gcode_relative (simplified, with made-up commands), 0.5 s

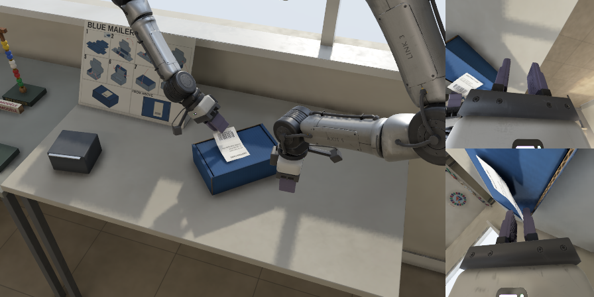R -6 -103 896, -24 68 -69, -16 -73 -67, 15. L 108 209 963, 0 0 -100, 92 39 0, 34. Base. Camera 776 564 1778, -55 -47 -69, -63 77 -2

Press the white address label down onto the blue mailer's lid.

T1 G91 G1 X6.9 Y20.0 Z16.5 A-14.7 B-2.8 C-6.8 S15.3
